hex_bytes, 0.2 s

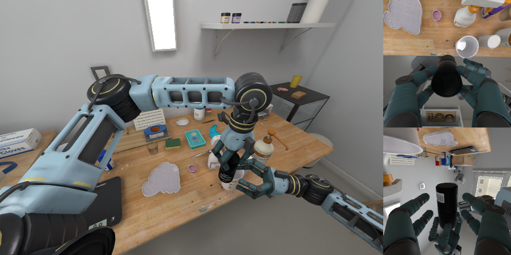R 169 402 237, -97 0 22, -22 0 -97, 59, tips 18 -40 131, 19 36 131, -19 36 131, -19 -36 131. L 121 331 247, 0 100 0, 93 0 38, 32, tips 19 23 130, 19 -24 131, -19 -25 131, -19 25 131. Base. Head 23 39. Camera 619, 0 63 78, 100 0 0

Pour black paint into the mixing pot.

8018089438008008006038008008008008008008008008008008008008037FC800800800800D9880080080080D80A80480D8007FC80D809803800800800800800
